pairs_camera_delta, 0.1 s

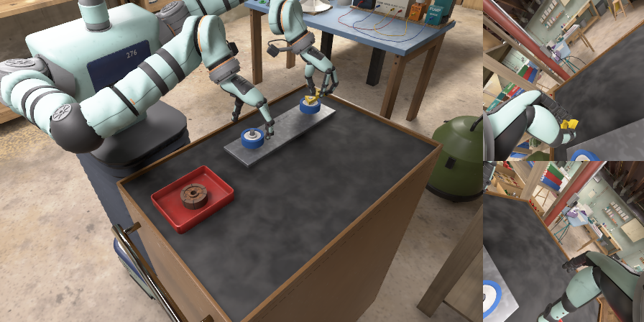R 23 -77 712, 6 74 67, 79 38 -49, 81, tips 12 -9 104, 17 84 106, 3 85 105. L 202 -179 859, 11 76 64, -85 -27 46, 14, tips 11 -24 104, 18 -46 107, 2 -55 106. Base. Camera 563, -6 -74 -67

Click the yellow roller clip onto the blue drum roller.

R: position x=-2 y=+14 z=-45 rotation rx=-0.3 ry=+1.9 rz=+1.6 thumb thumb_x=+0 thumb_y=-2 thumb_z=+0 index index_x=+0 index_y=+4 index_z=-2 middle middle_x=+0 middle_y=+3 middle_z=+0 | L: position x=-28 y=+11 z=-8 rotation rx=-0.1 ry=-1.2 rz=-1.0 grip=-14 thumb thumb_x=+6 thumb_y=-16 thumb_z=-5 index index_x=-2 index_y=+12 index_z=-4 middle middle_x=+2 middle_y=+10 middle_z=-5 | base forward=+0 left=+0 turn_left=+0.0
